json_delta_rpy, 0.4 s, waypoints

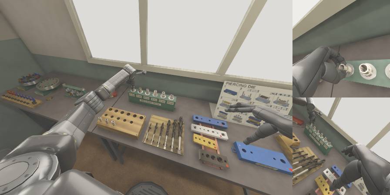R 386 -208 314, 24 29 -93, 81 46 36, 96, tips 15 -12 123, 21 106 124, 4 106 125, -13 107 122, -28 104 102. L 671 389 147, 1 0 -100, -84 -55 -1, 13, tips 13 -32 124, 25 -60 126, 5 -60 125, -10 -43 56, -22 -42 51. Base. Head 21 41. Camera 70 30 626, 70 28 -65, 36 -93 0

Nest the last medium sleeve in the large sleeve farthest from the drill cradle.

{"right": {"position": {"x": 1.0, "y": 0.5, "z": -0.2}}, "left": {"position": {"x": 0.2, "y": 0.7, "z": 8.4}, "rotation": {"roll": 0.0, "pitch": 0.3, "yaw": -0.8}, "grip": 0.20, "thumb": {"thumb_x": 0.0, "thumb_y": 3.6, "thumb_z": 0.3}, "index": {"index_x": 0.5, "index_y": -3.2, "index_z": 0.1}, "middle": {"middle_x": -0.4, "middle_y": -3.3, "middle_z": 0.2}, "ring": {"ring_x": -0.1, "ring_y": -0.3, "ring_z": -0.2}, "little": {"little_x": 0.6, "little_y": 0.8, "little_z": -0.4}}, "base": {"forward": 0.0, "left": 0.1, "turn_left": 0.0}, "head": {"pan": 0.1, "tilt": 0.0}}
